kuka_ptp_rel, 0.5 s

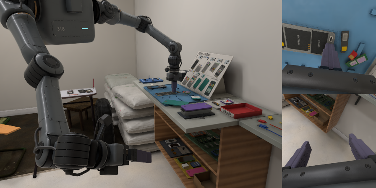R joints 47 3 79 28 -62 -97 86, 592 -241 60, 14 84 -52, 92 8 37, 94. L joints 18 82 -51 85 -57 -5 49, 315 598 26, 0 0 -100, 64 77 0, 0. Torso joints 537. Base. Camera 918 -653 412, -55 78 -28, 82 57 -3

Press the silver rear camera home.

R: PTP_REL {A1 0.05, A2 0.03, A3 0.38, A4 0.16, A5 -0.49, A6 -0.45, A7 0.36}
L: PTP_REL {A1 -0.99, A2 -0.84, A3 -0.59, A4 -0.35, A5 1.60, A6 -0.46, A7 -0.10}
